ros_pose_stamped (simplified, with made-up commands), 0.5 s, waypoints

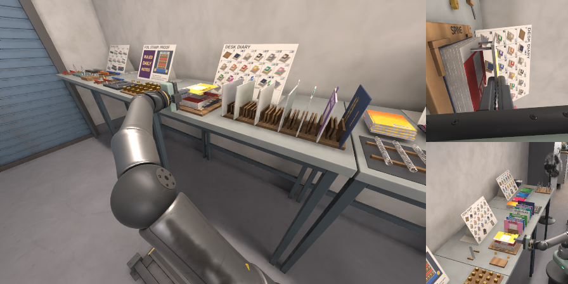R 698 155 83, 72 -69 0, 0 0 100, 3. Base. Head -9 34. Camera 20 137 256, 82 -12 -56, -15 -99 0
pose: {position: {x: 0.6976, y: 0.1545, z: 0.0829}, orientation: {x: 0.650, y: 0.279, z: 0.278, w: 0.650}}
gripper: {position: 0.0031}
base: {forward: 0.0000, left: 0.0000, turn_left: 0.000}
head: {pan: -0.151, tilt: 0.594}

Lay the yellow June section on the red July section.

pose: {position: {x: 0.6973, y: 0.1544, z: 0.0695}, orientation: {x: 0.649, y: 0.279, z: 0.278, w: 0.650}}
gripper: {position: 0.0000}
base: {forward: 0.0001, left: 0.0001, turn_left: 0.000}
